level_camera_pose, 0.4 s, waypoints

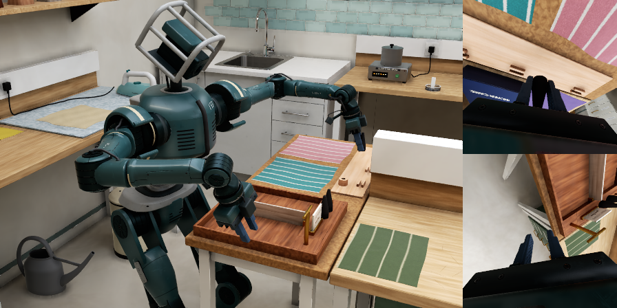R 40 638 1113, 34 90 27, 51 -42 75, 29. L 484 683 1827, 33 94 -9, 27 0 96, 28. Base. Camera 1642, 0 36 93, 100 0 0
R510659528534590527551458575029 L621671707533594491527500596028 B500500500

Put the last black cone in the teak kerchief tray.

L606664673527594481557501582000
